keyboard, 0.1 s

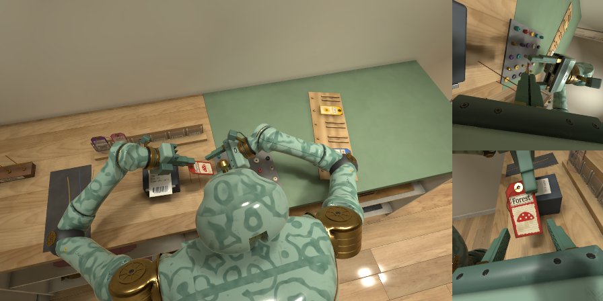R -28 838 426, -82 52 -24, -28 1 96, 68. L -98 804 426, 79 57 23, 55 -82 16, 1. Base. Camera 964, 2 86 51, 100 -2 0

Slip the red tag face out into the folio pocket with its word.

R> d4 r3 w2 L> x1
